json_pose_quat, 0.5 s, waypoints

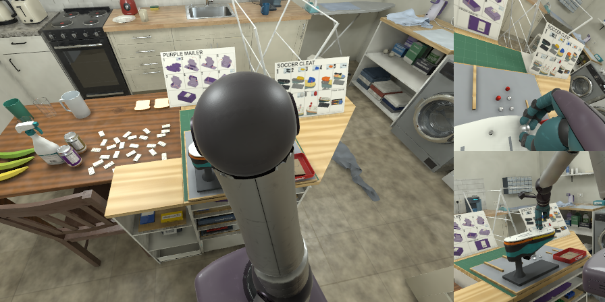R 506 -123 229, 0 1 -100, 68 -73 -1, 9, tips 15 35 124, 25 58 125, 6 59 125, -10 42 56, -22 42 51. Base. Camera 16 130 769, 62 -21 -76, -31 -95 0
{"arm": {"position": [0.506, -0.123, 0.229], "rotation": [0.006, -0.931, -0.366, -0.001], "gripper": 0.009, "thumb": [0.015, 0.035, 0.124], "index": [0.025, 0.058, 0.125], "middle": [0.006, 0.059, 0.125], "ring": [-0.010, 0.042, 0.056], "little": [-0.022, 0.042, 0.051]}, "base": [0.000, 0.000, 0.000]}

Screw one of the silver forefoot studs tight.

{"arm": {"rotation": [-0.001, -0.983, 0.183, -0.001], "gripper": 0.000, "thumb": [0.017, 0.048, 0.120], "index": [0.022, 0.050, 0.123], "middle": [0.006, 0.053, 0.123], "ring": [-0.011, 0.042, 0.056], "little": [-0.021, 0.041, 0.051]}}
